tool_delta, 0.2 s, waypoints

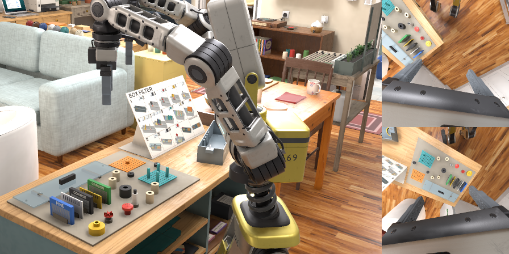R -182 356 1554, -1 100 -1, 11 -1 -99, 110. L -192 365 1182, 0 100 0, 12 0 -99, 110. Base. Camera 878, 2 35 94, 100 -5 0

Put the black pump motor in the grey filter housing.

R500487503495496507500 L500500500
